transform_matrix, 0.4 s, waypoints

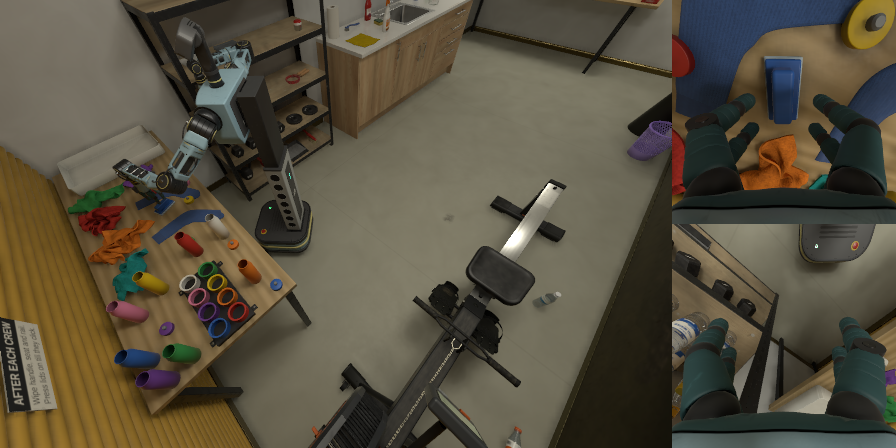R 329 -329 1050, 0 0 -100, 0 100 0, 112, tips 19 -66 131, 19 66 131, -19 66 131, -19 -66 131. L 512 313 887, -1 0 -100, -94 33 1, 59, tips 19 38 131, 19 -38 131, -19 -38 131, -19 38 131. Base. Camera -594 1114 1869, 8 -55 -83, -100 -6 -5
right matrix: -1.000 0.000 -0.002 0.329 0.000 1.000 -0.001 -0.329 0.002 -0.001 -1.000 1.050; gripper: 0.112; thumb: 0.019 -0.066 0.131; index: 0.019 0.066 0.131; middle: -0.019 0.066 0.131; ring: -0.019 -0.066 0.131
left matrix: -0.331 -0.944 -0.006 0.512 -0.944 0.331 0.003 0.313 -0.001 0.007 -1.000 0.887; gripper: 0.059; thumb: 0.019 0.038 0.131; index: 0.019 -0.038 0.131; middle: -0.019 -0.038 0.131; ring: -0.019 0.038 0.131
base: 0.000 0.000 0.000

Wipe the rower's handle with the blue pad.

right matrix: -1.000 0.000 -0.001 0.329 0.000 1.000 -0.001 -0.329 0.001 -0.001 -1.000 1.050
left matrix: -0.331 -0.944 -0.006 0.513 -0.944 0.331 0.003 0.313 -0.001 0.007 -1.000 0.847; gripper: 0.044; thumb: 0.019 0.029 0.131; index: 0.019 -0.030 0.131; middle: -0.019 -0.030 0.131; ring: -0.019 0.030 0.131
